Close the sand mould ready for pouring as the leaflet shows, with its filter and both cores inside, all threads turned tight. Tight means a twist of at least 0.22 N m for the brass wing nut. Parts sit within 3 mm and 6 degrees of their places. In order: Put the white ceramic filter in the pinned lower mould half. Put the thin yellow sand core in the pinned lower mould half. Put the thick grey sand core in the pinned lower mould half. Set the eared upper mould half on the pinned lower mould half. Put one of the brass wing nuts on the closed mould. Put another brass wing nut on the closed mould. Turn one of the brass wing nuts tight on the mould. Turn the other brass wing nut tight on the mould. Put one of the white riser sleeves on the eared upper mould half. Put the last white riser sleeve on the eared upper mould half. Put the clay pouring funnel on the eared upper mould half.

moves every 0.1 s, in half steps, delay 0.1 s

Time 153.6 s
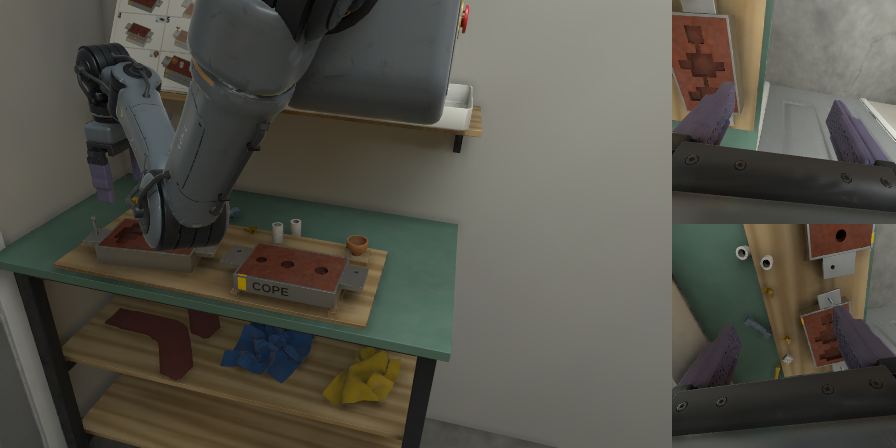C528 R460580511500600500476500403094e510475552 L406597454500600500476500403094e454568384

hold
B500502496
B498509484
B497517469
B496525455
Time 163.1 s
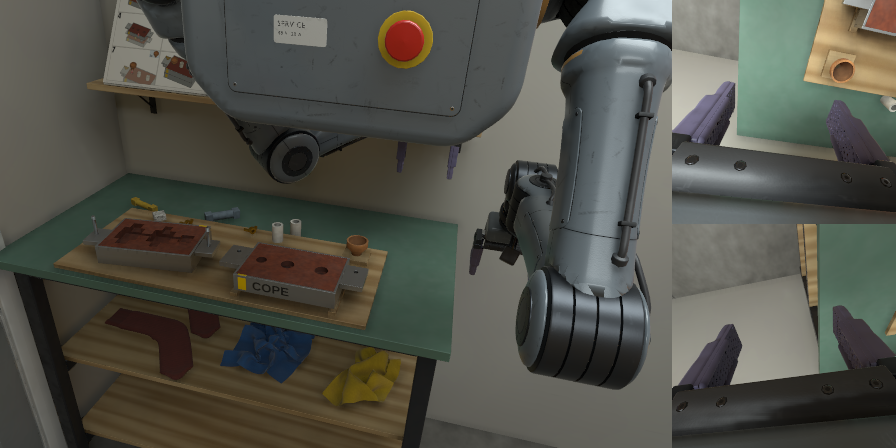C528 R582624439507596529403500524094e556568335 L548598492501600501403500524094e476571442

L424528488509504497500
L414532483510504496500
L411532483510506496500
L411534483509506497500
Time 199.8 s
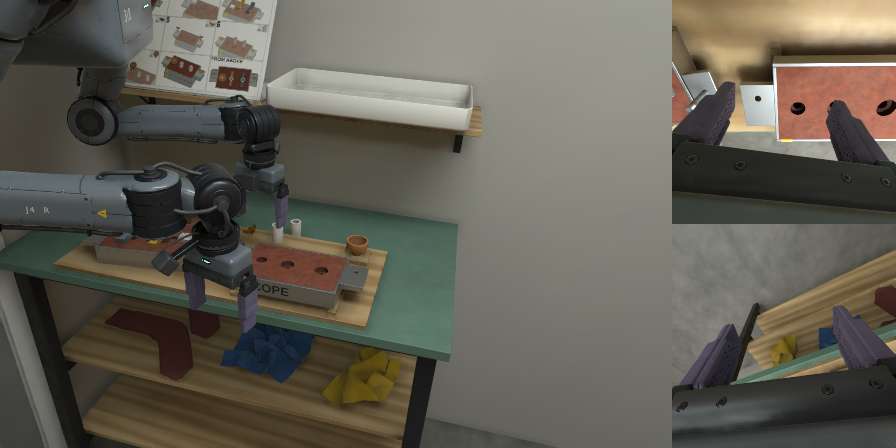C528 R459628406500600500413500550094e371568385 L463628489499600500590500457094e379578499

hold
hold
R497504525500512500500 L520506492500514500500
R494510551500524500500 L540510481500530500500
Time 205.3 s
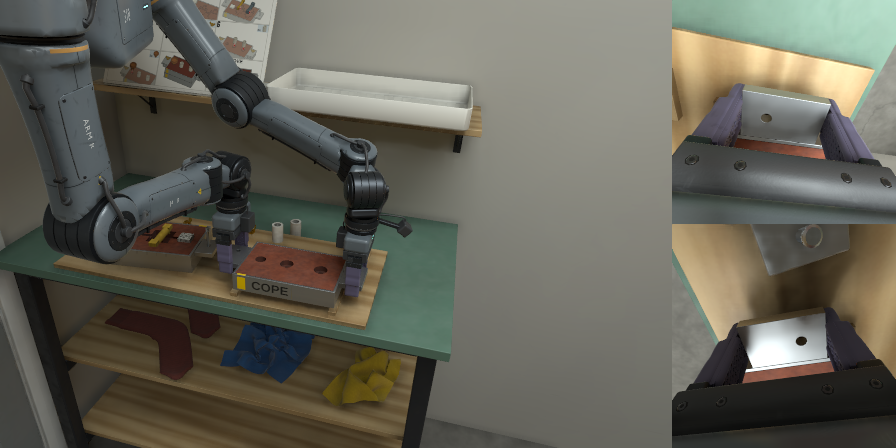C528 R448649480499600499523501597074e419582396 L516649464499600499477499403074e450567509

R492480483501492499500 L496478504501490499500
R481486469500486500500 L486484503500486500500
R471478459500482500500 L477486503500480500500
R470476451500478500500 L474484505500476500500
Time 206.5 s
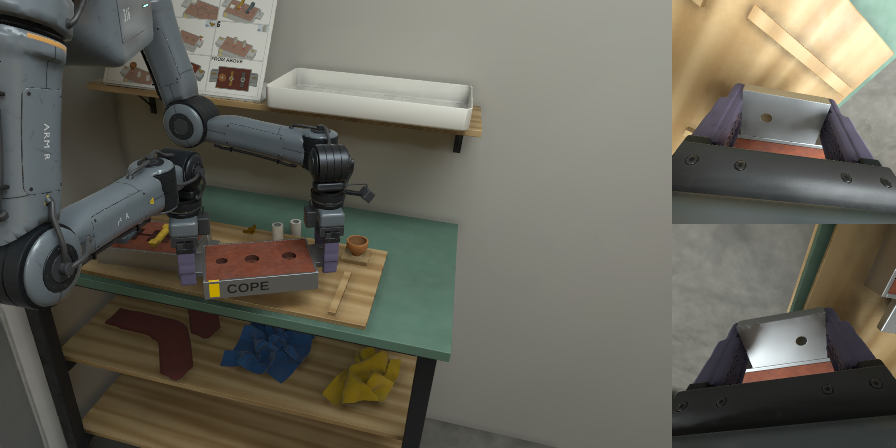C528 R430638449500600499469501595074e413577362 L496638470500600500530500405074e423579504

R485480453500474500500 L463480514501474501500e445514484
R488482456501474499500 L462480515500472500500e449510485
R491482456501474499500 L463480514500474500500
R495480460500474500500 L464482515500474500500
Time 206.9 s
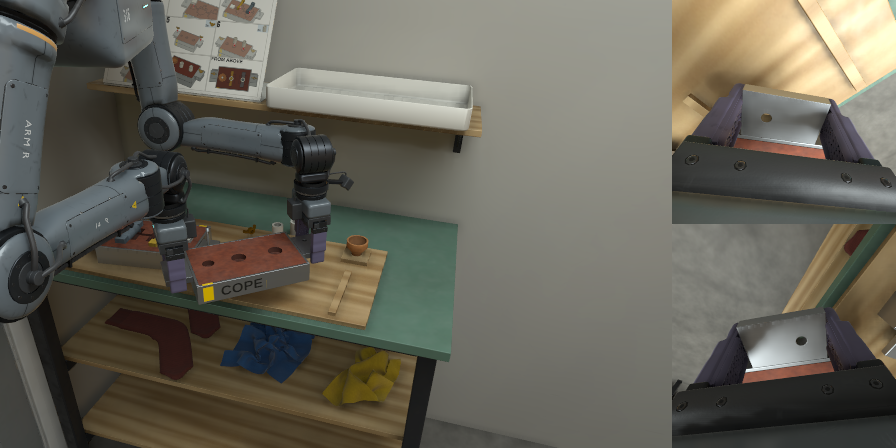C528 R428636440500600499453501588074e412572352 L489636473500600500547500412074e410581502

R496480462500474500500 L463482516500474500500
R499482465501474499500 L463482516501474501500
R503482466501474499500 L463480516501474501500
R506480469500474500500 L464480518500474500500
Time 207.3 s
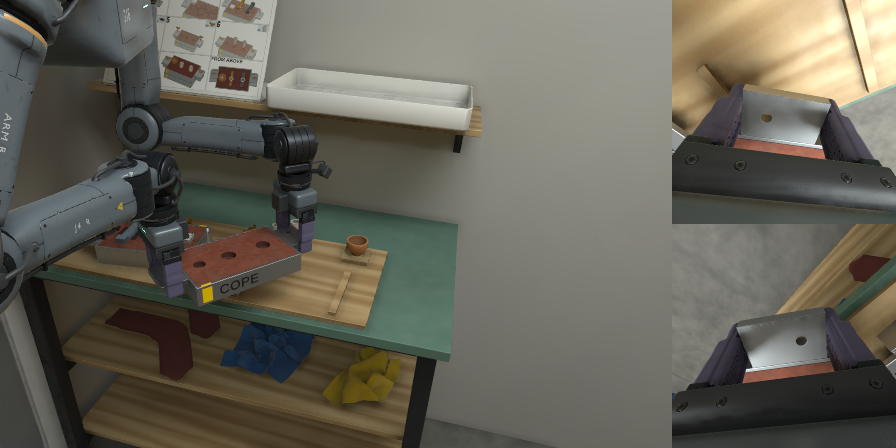C528 R427633432500600500436500577074e408567344 L480632477500600500564500423074e400581500

R509480472500474500500 L464482518500474500500
R512482475500474500500 L466482519500474500500
R514480478501474501500e455486494 L466480519501474501500
R516480482503474500500e450486501 L464480521501474501500
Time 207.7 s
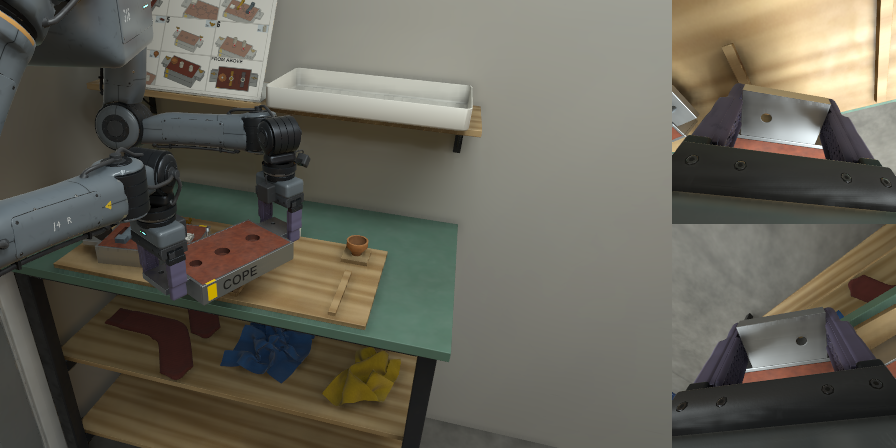C528 R430629426500600500420500559074e401564341 L471629481500600500580500440074e390581499

R519480485501476499500 L466480519500474500500
R523482489501474499500 L467482521500474500500
R526482492500474500500 L470482521500474500500
R526484495500474500500 L469484522500474500500
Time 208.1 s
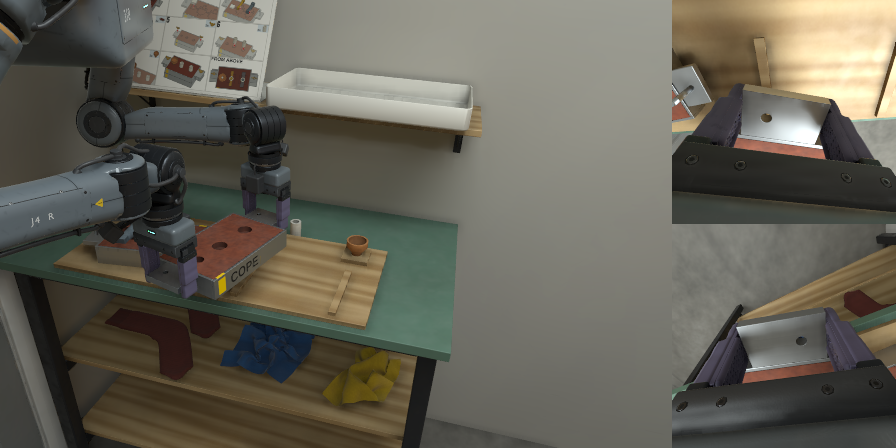C528 R435626423500600499409501542074e392563344 L464626486500600500591500458074e381579500

R528488495500474500500 L470488521500474500500
R531492498501474501500 L470492521500474500500
R533494502501474501500 L470494521500474500500
R534494506500476500500 L473494521500474500500
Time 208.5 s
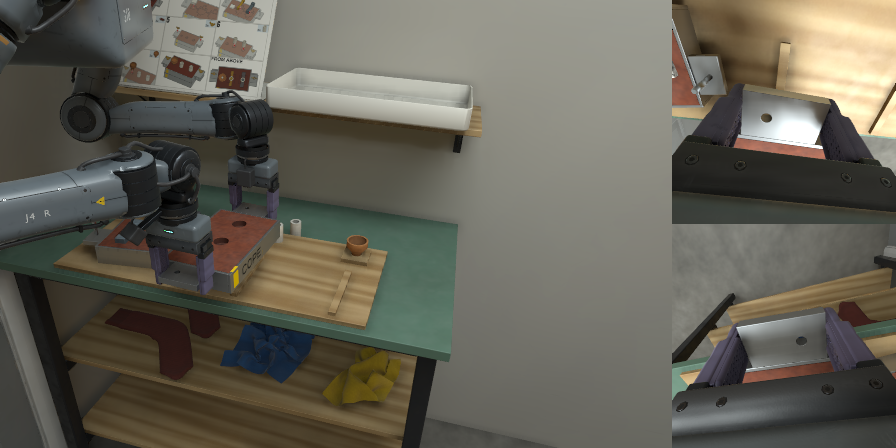C528 R441626423500600500403500524074e385565352 L458626490500600500597500475074e373577501

R535494508500476500500 L476494521500474500500
R538494510501474501500 L474494519500474500500
R538494513501474501500 L473494521501474501500
R539494518500476500500 L476494521500474500500
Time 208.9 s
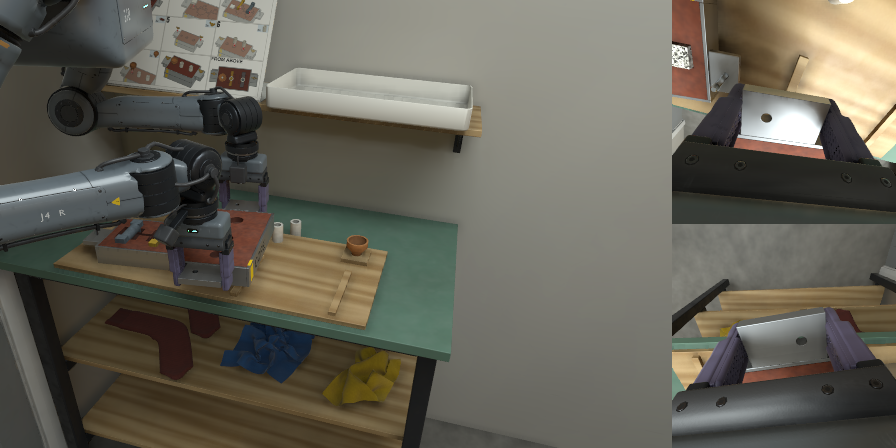C528 R449626425500600500400500504074e384569363 L452626494500600500600500496074e366574504

R541494519500476500500 L477494519500474500500
R542494520500474500500 L477494517500474500500
R541494522500474500500 L479494515500474500500
R539494523500476500500 L480494514500476500500
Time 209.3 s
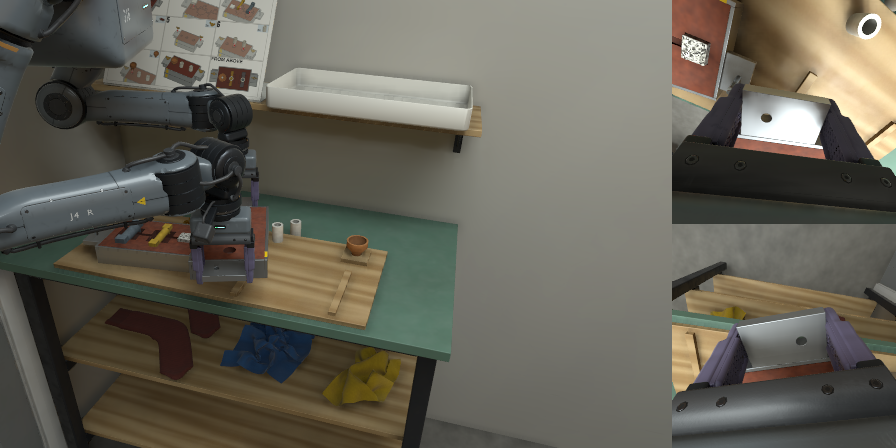C528 R459625430501600500402501482074e388574372 L446626498501600500598499518074e360571506

R535494522500480500500 L483494511501478501500
R528494517500484500500 L487494510501484501500
R520494512500490500500 L491494506499488501500
R511494506500494500500
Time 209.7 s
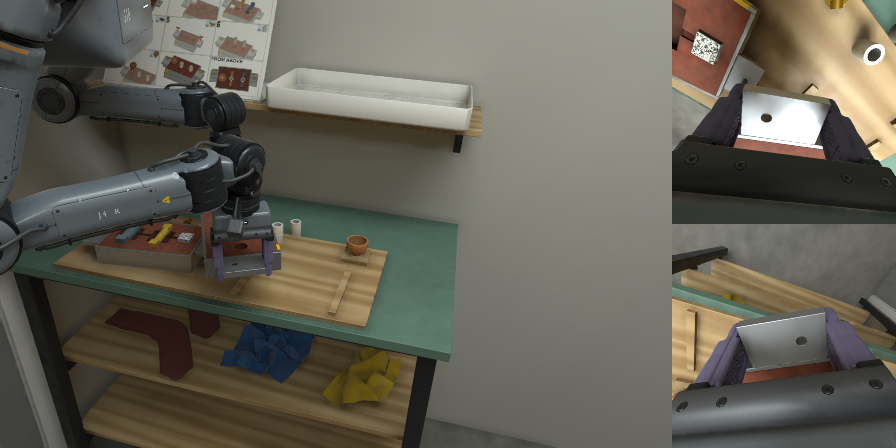C528 R464626433501600500404501471074e392577379 L444626500501600500596499529074e357569508

L499494501
hold
hold
B500500502
B499499508
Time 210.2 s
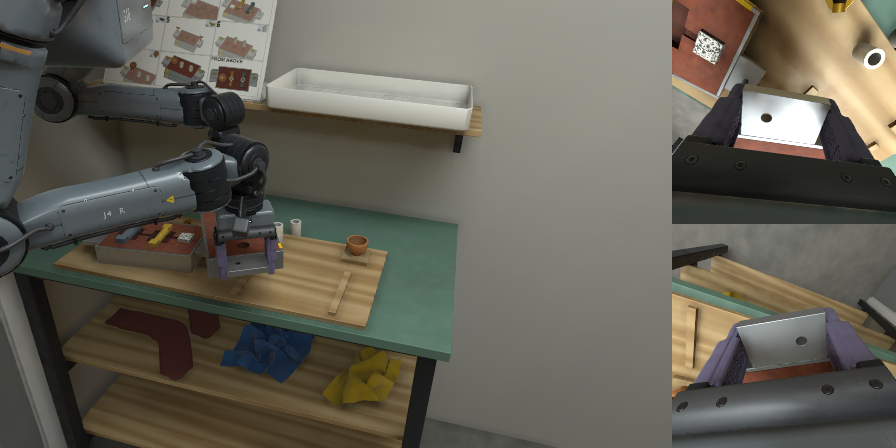C528 R464626434501600500405501470074e393578379 L444626500501600500596499529074e356569507

B499498516
B498497524
B497496533
B496495541
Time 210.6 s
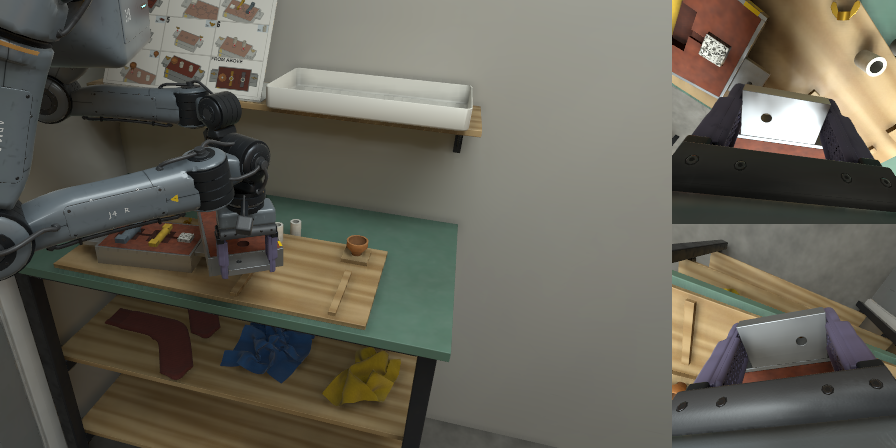C528 R465625437500600500407501464074e397578378 L440625502501600500593499536074e352569503

B496494548
B496493554
B495492561
B494492566
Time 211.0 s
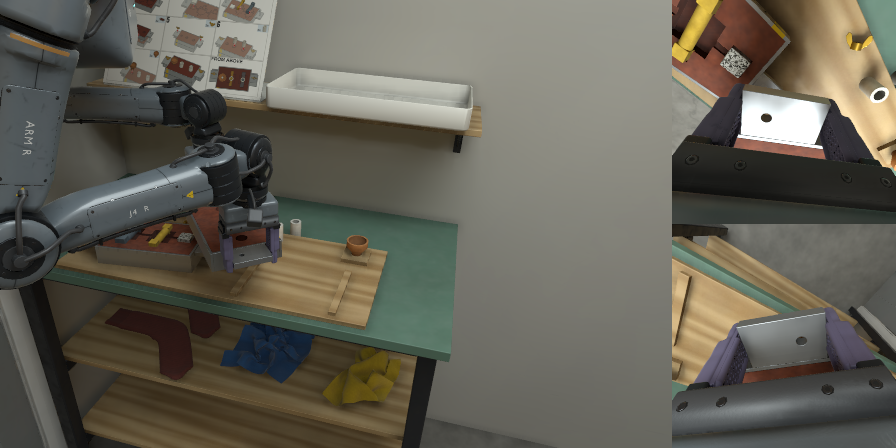C528 R465625443500600500413501451074e408578375 L431626504501600500587499549074e343569491

B494491571
B494491575
B494490578
B494490580
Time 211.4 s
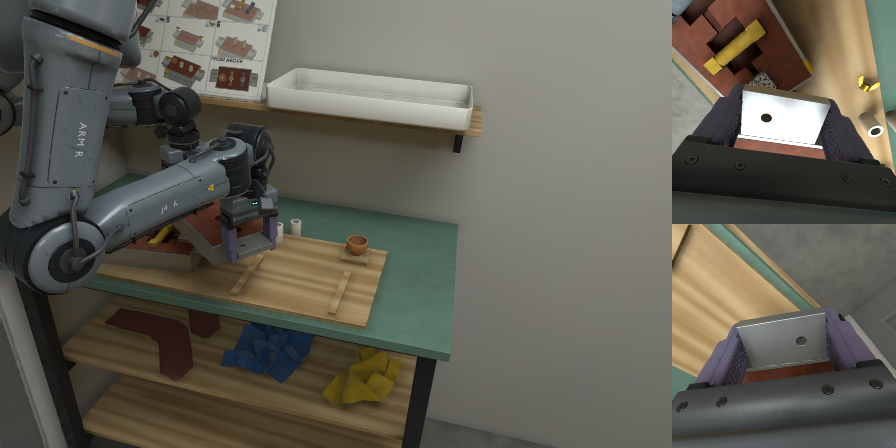C528 R463625453500600500426501433074e423578374 L417626505501600500574499567074e333569472

B493490581
B493490581
B493489581
B494489579
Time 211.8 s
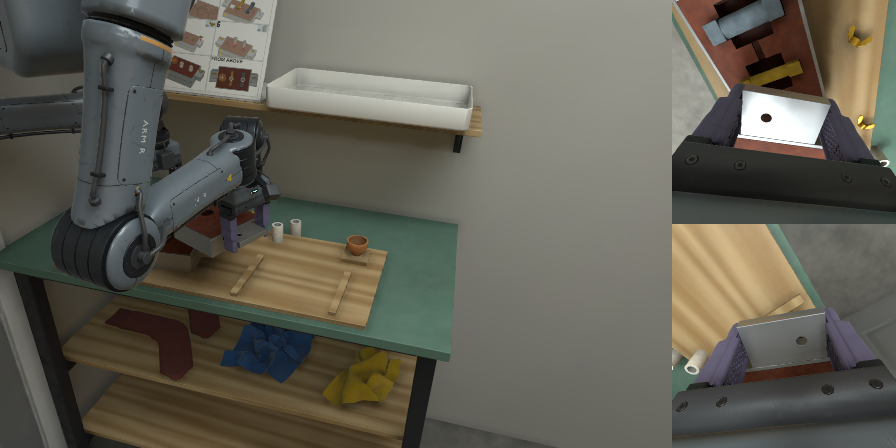C528 R458626464500600500445500417074e439578377 L401626502501600500556499583074e328569450

B494490577
B494491575
B494492571
B495492565
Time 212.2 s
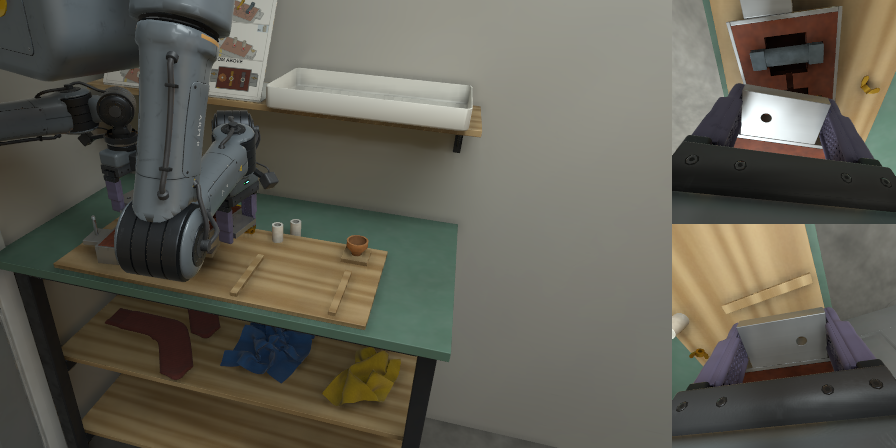C528 R452626472500600500466500406074e453578383 L387626496501600500535499594074e328569429

B495492559
B495493554
L500494500499500501500 B496494547
B497495540
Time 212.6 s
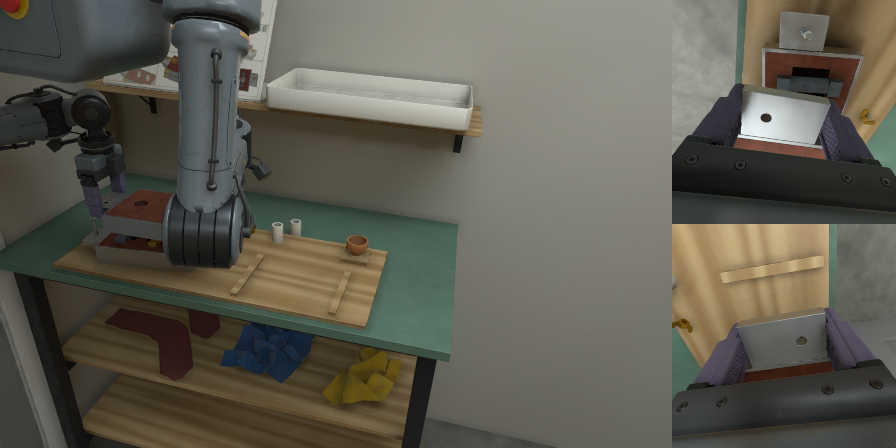C528 R446626477500600500483500402074e462578390 L378626489501600500518499598074e332569414

B498496532
B498497523
B498499515
B499500507
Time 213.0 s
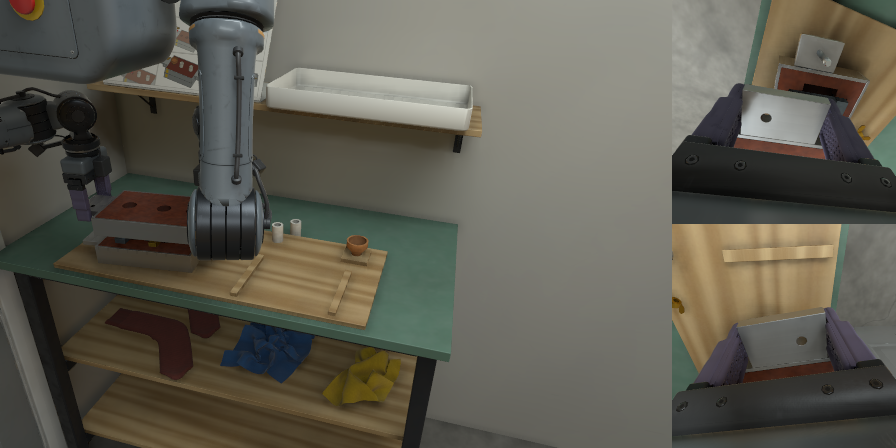C528 R443626480500600500491500400074e466578393 L374626486501600501509499600074e334569407

hold
hold
hold
hold
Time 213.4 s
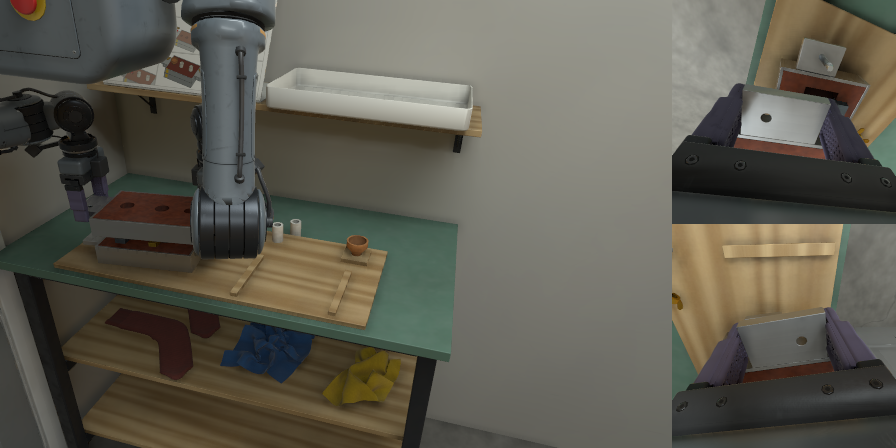C528 R442626480500600500492500400074e466578393 L373625486501600501508499600074e334569407

R488496522 L487496524500500500500
R475498543500502500500 L477498548500502500500
R471500556 L471498562
R472500552500502500500 L472498558500502500500
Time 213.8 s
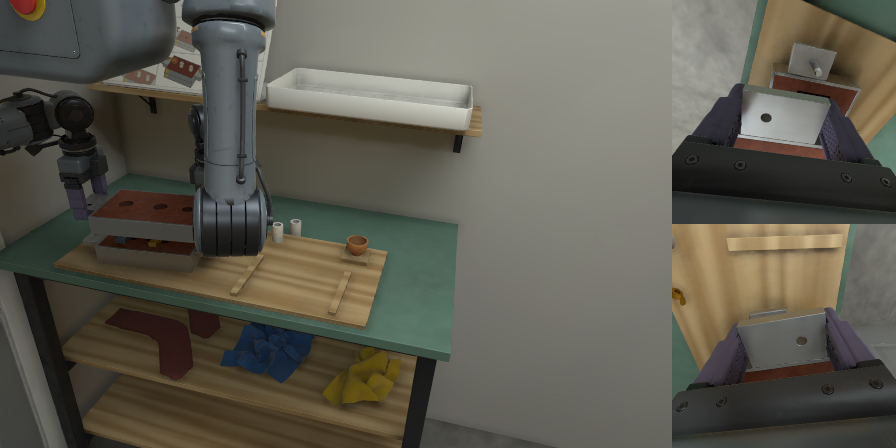C528 R438626487500600501491501400074e465580402 L369626494501600501509499600074e343572410

R475498543500502500500 L477498548500502500500
R483496534500502500500 L483496537
R490496518 L491496520
hold
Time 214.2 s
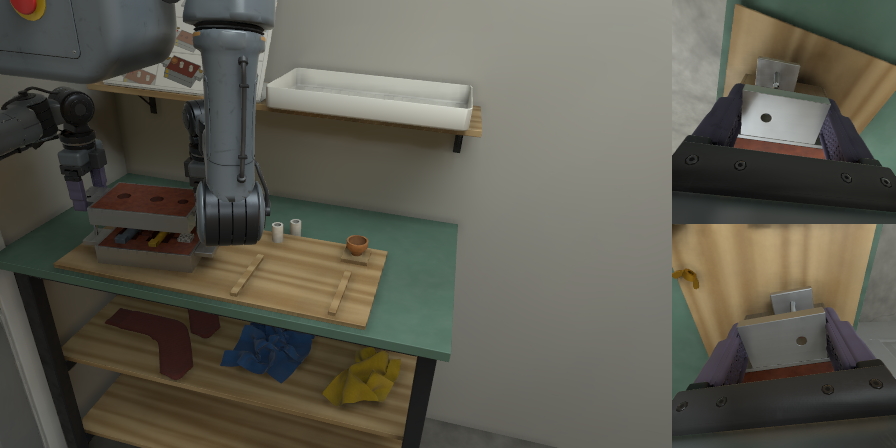C528 R434627494500600501490501401074e463582409 L366627502501600501510499599074e349574415

hold
hold
L500492503
hold
hold
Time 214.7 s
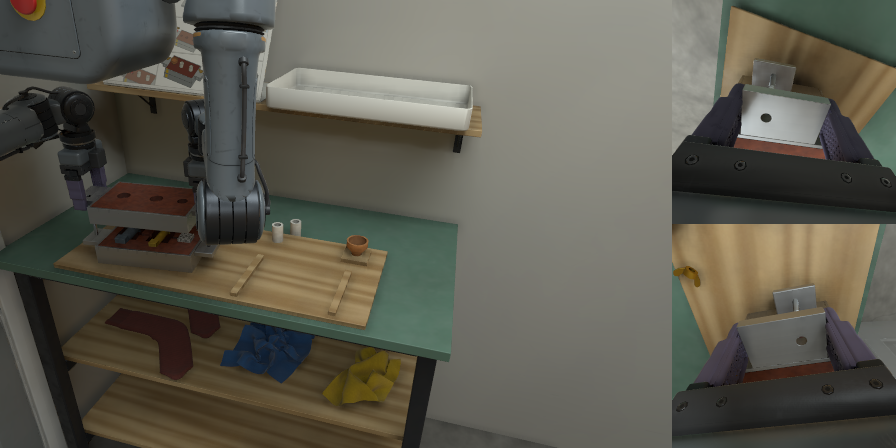C528 R434627494500600501490501401074e463582409 L365627502501600501510499599074e349574415

hold
R500508503 L499510501
R499524501 L499524501
R499530501 L499530501
R500528500 L500528503
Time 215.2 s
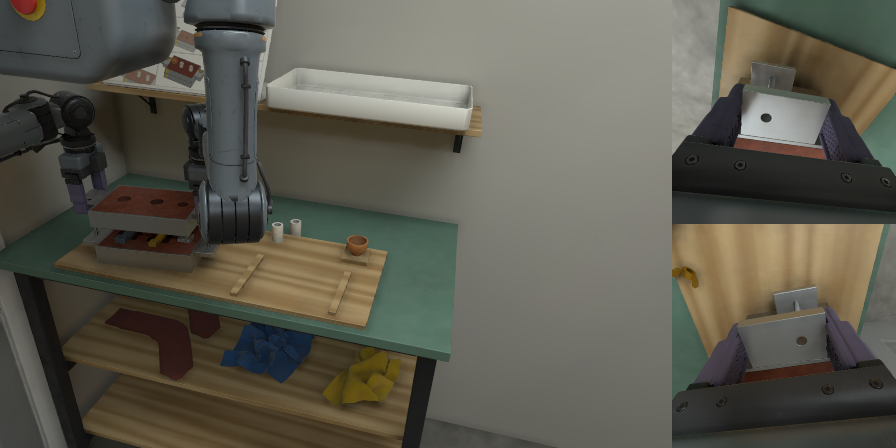C528 R434632494500600501490501401074e465582410 L365631502501600501510499599074e344575416

R501518501 L500520503
R500510500 L500510503
R499506501 L499506501
R499506501 L499506501
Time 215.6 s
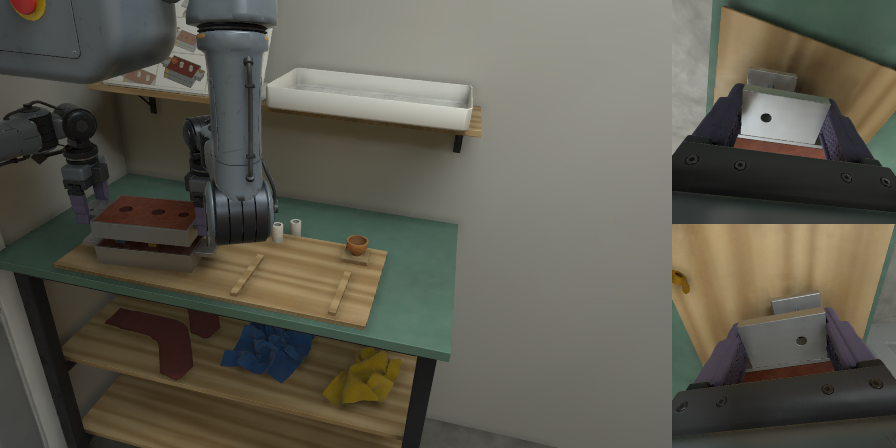C528 R434637494500600501490501401074e466582410 L365637502501600501511499599074e341575417

R501506501 L500506500
R501506501 L500506503
R499508501 L500506503
R500506503 L499506501
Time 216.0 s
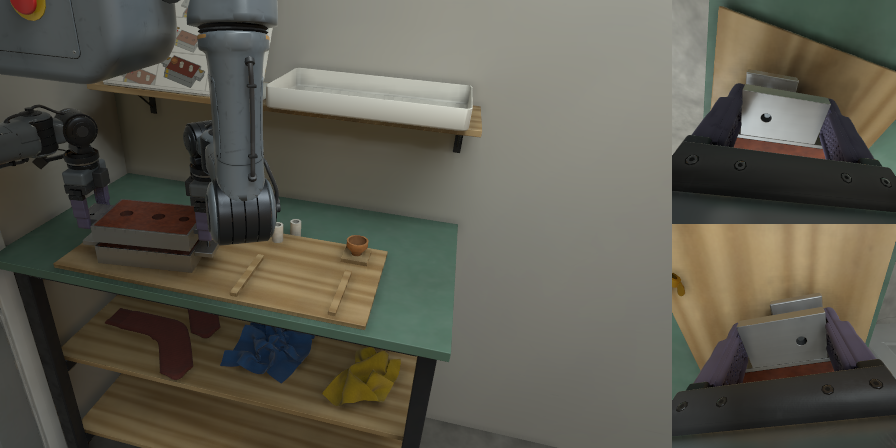C528 R434639494500600501490501401074e467582411 L365640502501600501511499599074e338575418

R500502500 L500502500
hold
hold
hold
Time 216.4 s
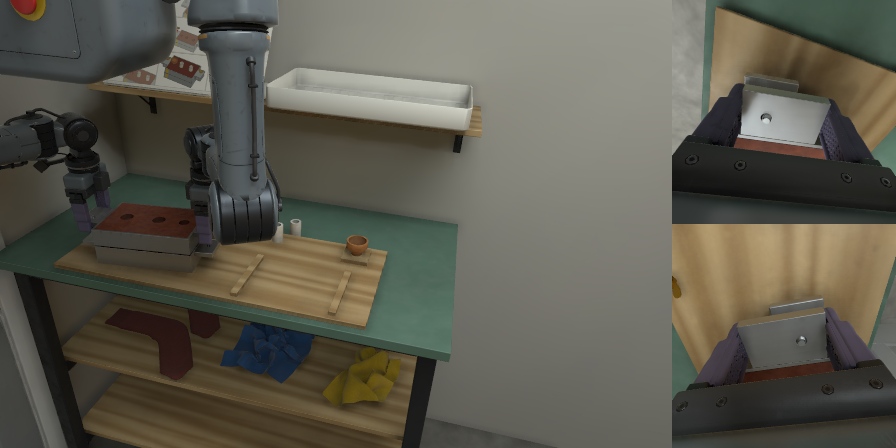C528 R434641494500600501490501401074e468582411 L365641502501600501511499599074e337575418

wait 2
R500492503 L500494503
L501492504
hold
R499494501499500501500 L500494503
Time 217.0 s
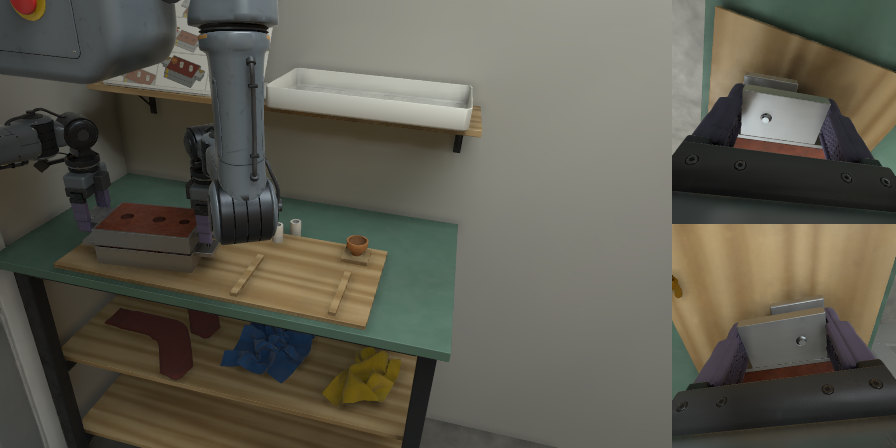C528 R434641494500600501490501401074e467582411 L365641502501600501511499599074e337576419

hold
R500494503
R500496503 L500496503
R500500503 L500500503
R500502503 L500500503
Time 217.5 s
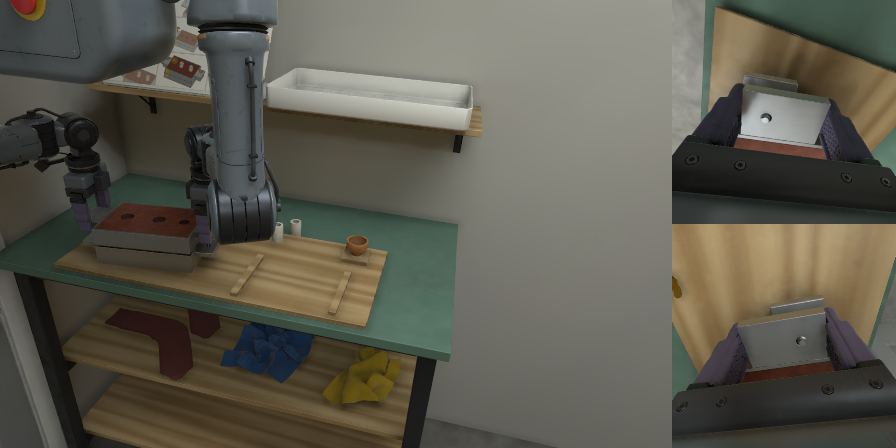C528 R434641495500600500490500401074e467582411 L365642502501600500511499599074e337576419

R499500501 L500500503
R499504501500500500520 L500506503500500500520
hold
hold
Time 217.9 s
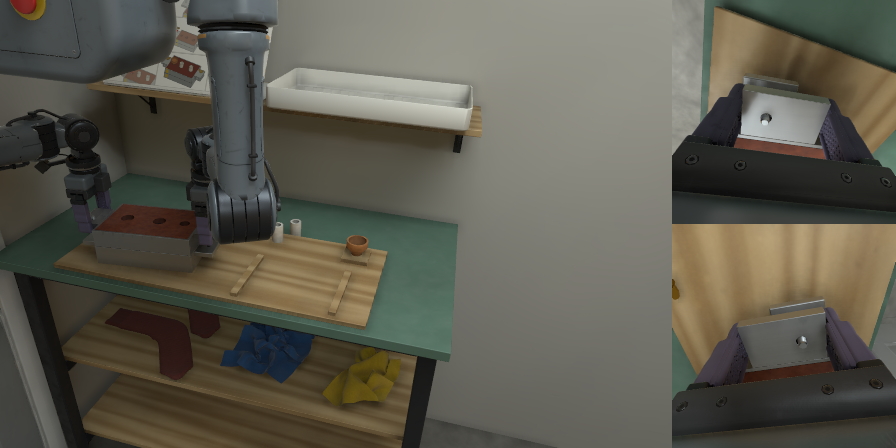C528 R434642495500600500490500401074e467582411 L365642502501600500511500599073e337576419

hold
hold
hold
hold
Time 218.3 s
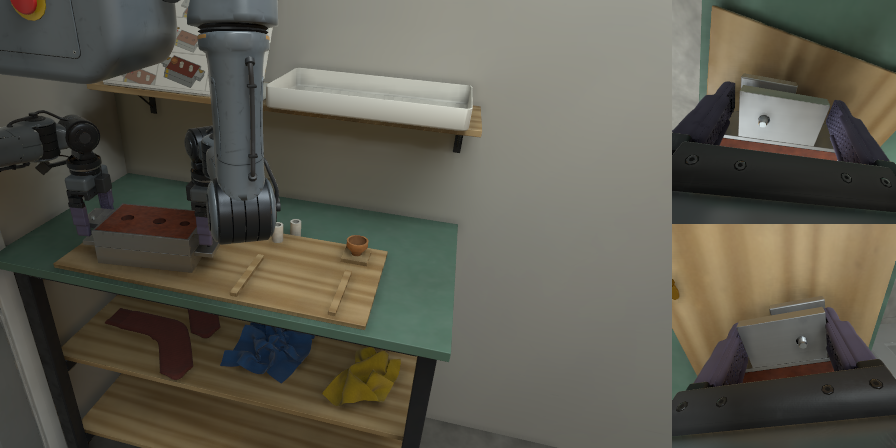C528 R434642495500600500490500401074e467582411 L365643502501600500511500599094e336576420

hold
hold
R503502497
hold
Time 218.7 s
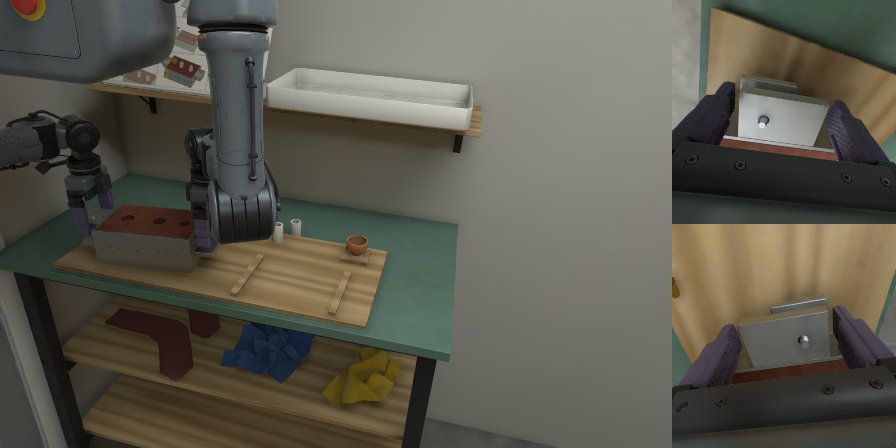C528 R434642495500600500490500401094e467582411 L365643502501600500511500599094e336576420

hold
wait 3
L500500497
R500500497
hold
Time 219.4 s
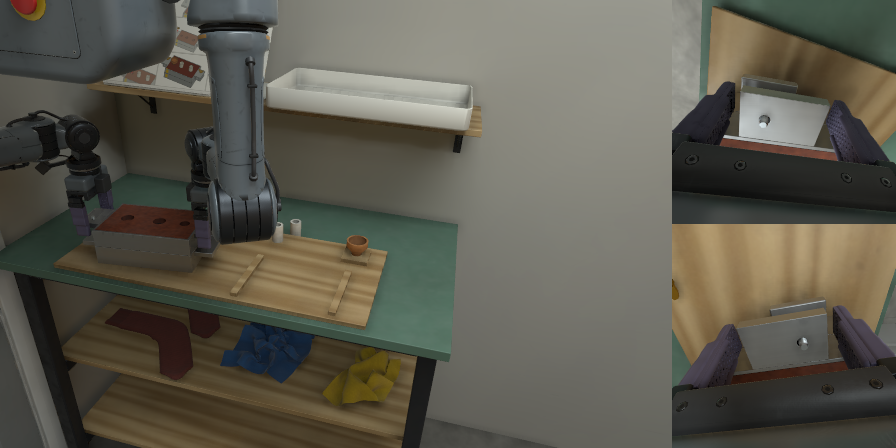C528 R434642495500600500490500401094e467582411 L365643502501600500511500599094e336576419

R500500500
hold
R500494500 L500494500
R500470500 L500470500
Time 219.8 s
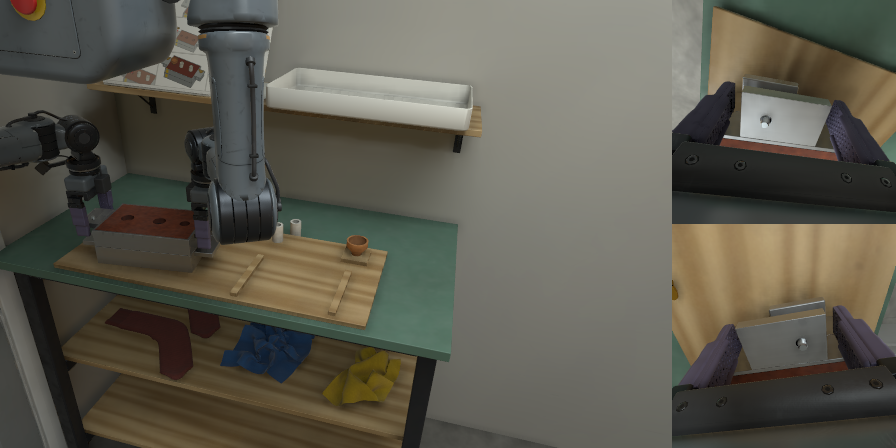C528 R434641494500600500490500401094e467582411 L365641502501600500511500599094e336576419

R501448499500502500500 L501448499501498499500
R510454499503516500500 L510452502506486497500
R518472493506530500500 L521470505509472494460
R523480492508534500500 L525478506510466493460
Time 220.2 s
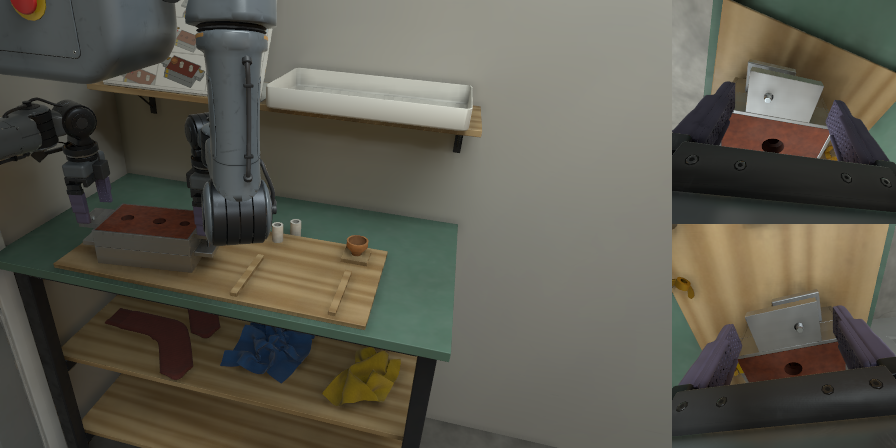C528 R436633494500600502478502402094e467581408 L367633502503600504500496600094e340574416

R524480493507536502500 L527478505510466490460
R523480492507536502500 L527478505510466490500
R524482490507536502500 L528478506510466490468
R526484492507536502500 L528482509509466489500
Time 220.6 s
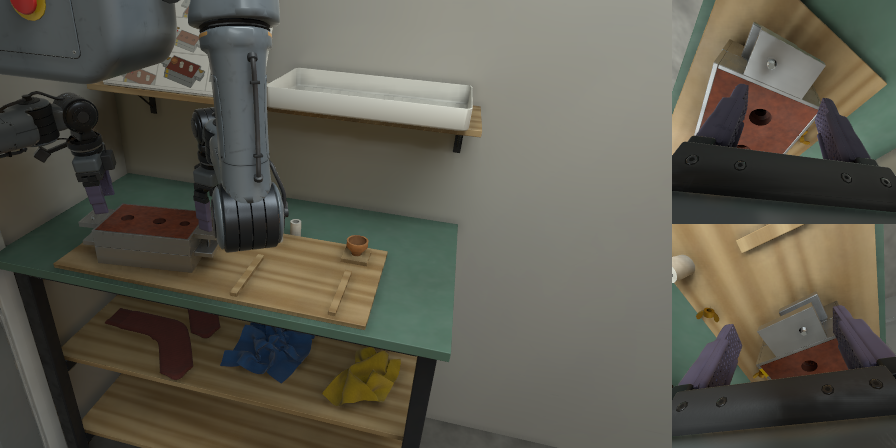C528 R441629492500600508453507412094e472580403 L373628503507599513473489596055e332573415

R526484492506536503500 L528484512507466487500
R526484492507534504500 L529488516506466489500
R527486490507534504500 L529492519506466489500
R528490492507536504500 L529498522504466487500
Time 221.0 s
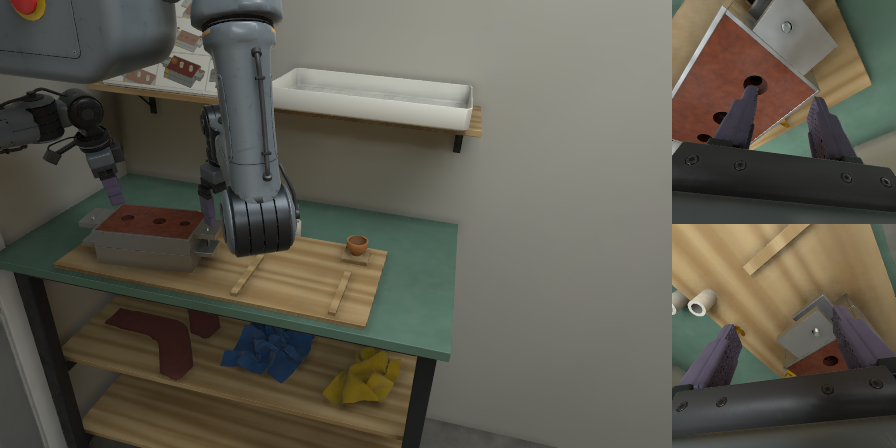C528 R448625490500599514428510431094e476578397 L381625507512597521445488583052e323574421

R530492491507536504500 L528502523502466487500
R531496489507534504500 L527506524500466489500
R530498491508534506500 L525510526500466489500
R527500490507536507500 L522512526500466489500
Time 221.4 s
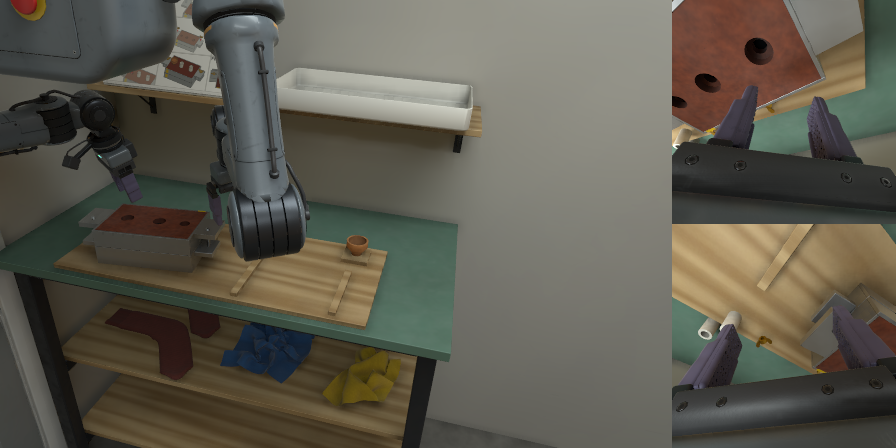C528 R453624488501598519414510451094e479575391 L386627512514596525427493568052e321576428

R530502488507536507500 L521512527499466490500
R530502491507534507500 L521514527496466490500
R531500492507534507500 L522514526496466490500
R531500489507534507500 L521512527494466491500
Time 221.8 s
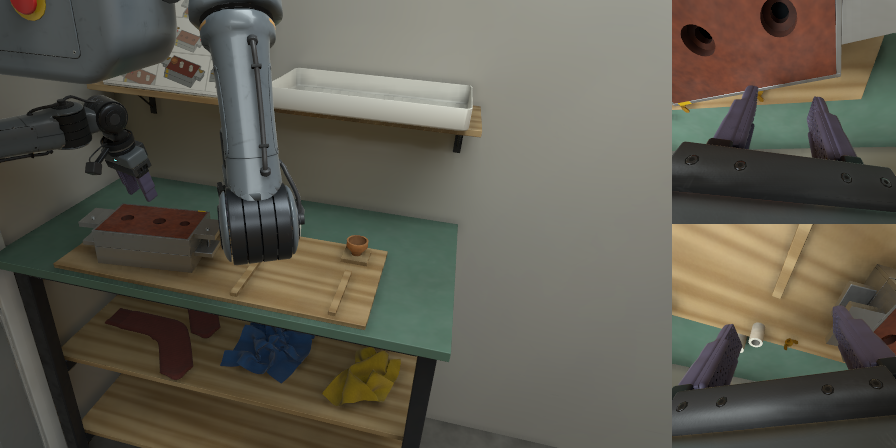C528 R460624485501597524403507476094e476572383 L391630518515595526411501546052e325578433

R528498489508534509500 L519514529493466493500
R530496491508534509500 L522516526490466493500
R527494490507532507500 L521516524490466493500
R517496495504520504500 L521516524490464496500
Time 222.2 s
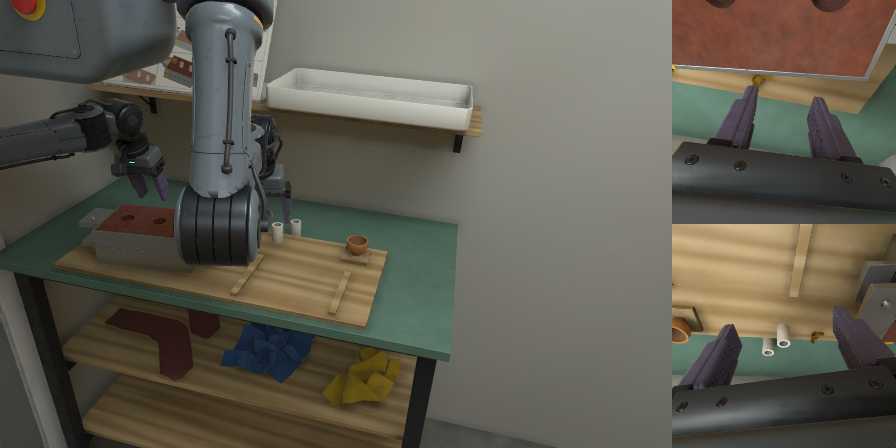C528 R466624483501596529400501502094e464570377 L395633524514596523403509521052e333581439

R507500499 L522518523489466497500
L519520523489466497500
R500500500500500500500 L520522520487466498500
L518522519489466500500
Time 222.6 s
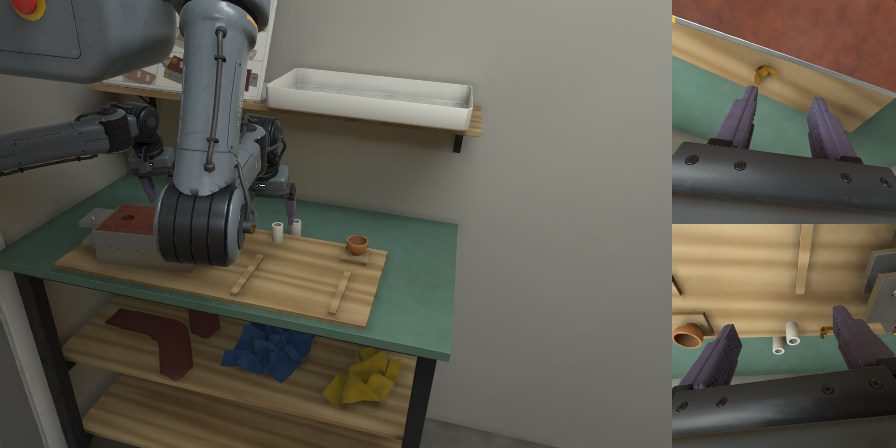C528 R467624483502596529400500505094e462569376 L400638528510598517401511494052e341582446

L518524519487466501500
L517526514487466501500
L517526514487466501500
R500500500 L515528513487466504500
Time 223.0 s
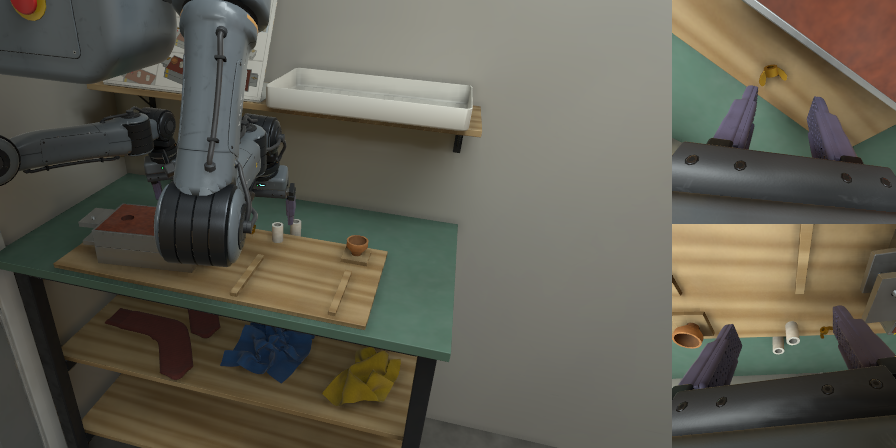C528 R467624483501596530400500505094e462569376 L404644532505600509407507464052e349582454

L515528513487466504500
L515526513487468504500
L515524510489470505500
L508514506493482504500
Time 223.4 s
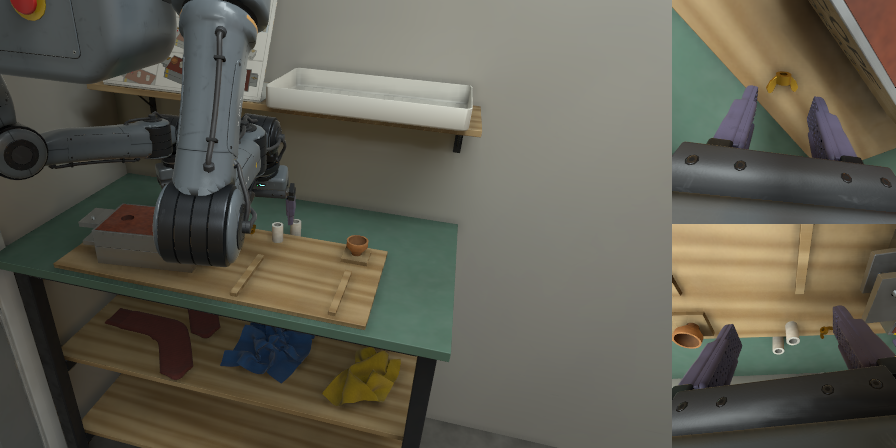C528 R467624483501596530400500505094e462569376 L407649535500600501417501445052e357581462

hold
L499500499500500500500
hold
hold
L497520500
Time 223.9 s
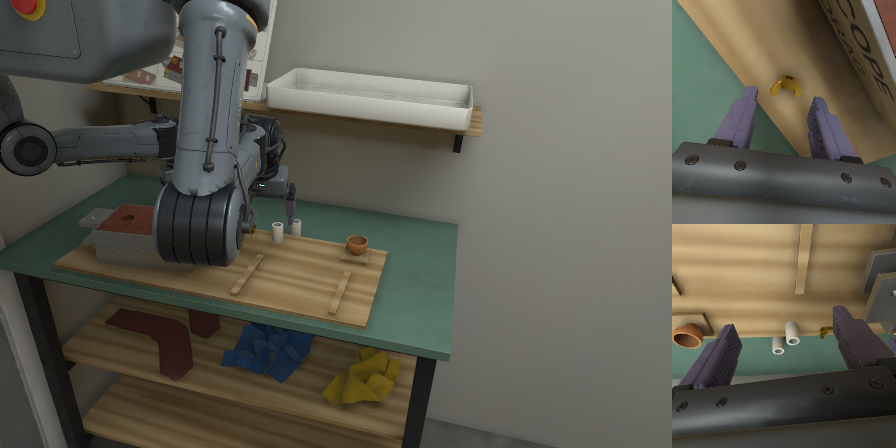C528 R467624483501596530400500505094e461569376 L407650535500600500418500443052e358581462

L496540499501498499500
L497540497
L501528499
L500516500
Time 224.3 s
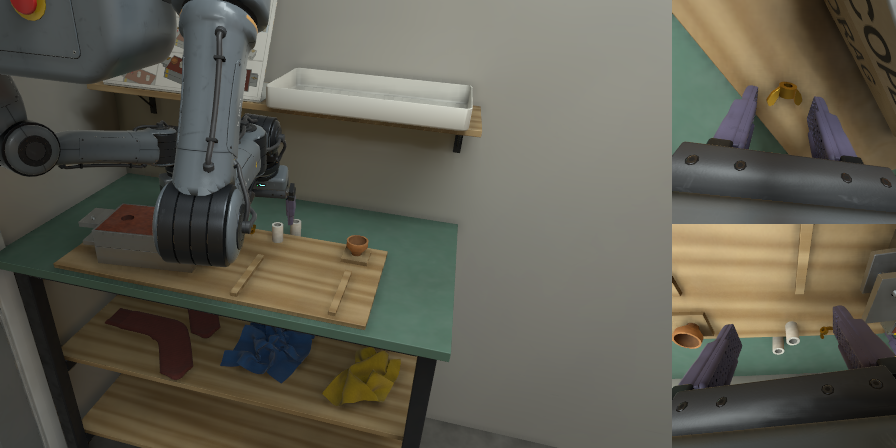C528 R467624483501596529400500505094e462569376 L407657534500600500418500442052e361580461

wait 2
L500502500500500500460
L500502500500500500460
L500502500500500500460
hold
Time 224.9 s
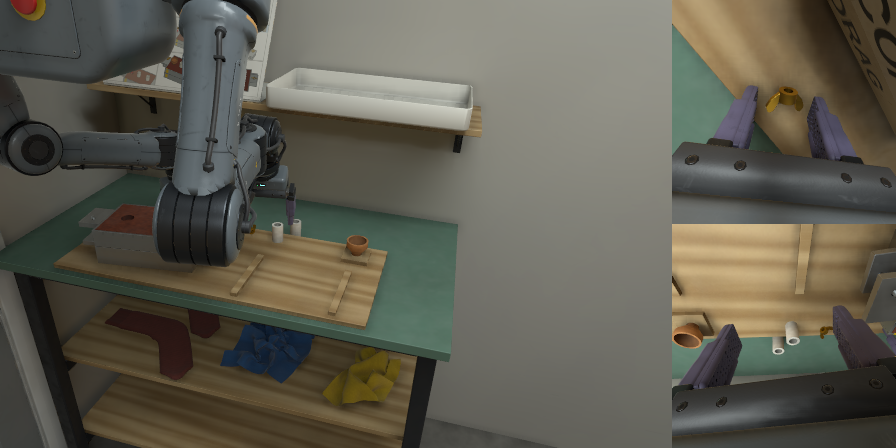C528 R467624483501596530400500505094e461569376 L407658535500600500418500442041e361580462

L500502500500500500460
L500502500500500500464
hold
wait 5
L501496499
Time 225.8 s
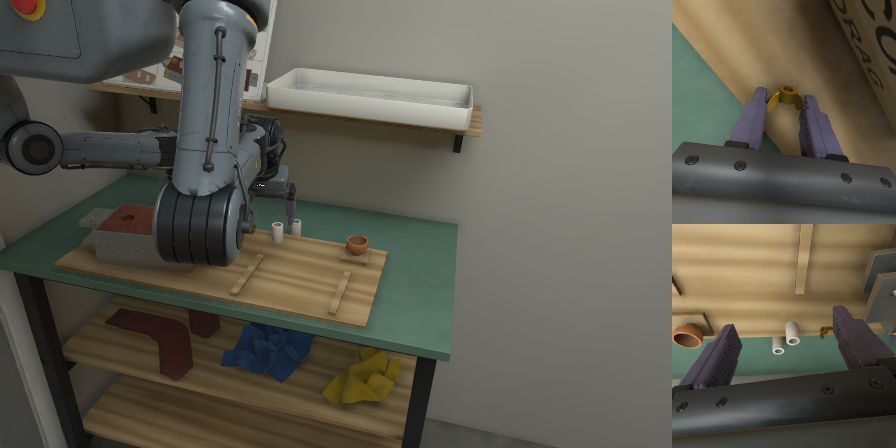C528 R467624483501596530400500505094e461569376 L407658535500600500418500442035e361580462

L499490499503500500500
L494476497516502499500
L490464496530506496500
L490460493535508496500
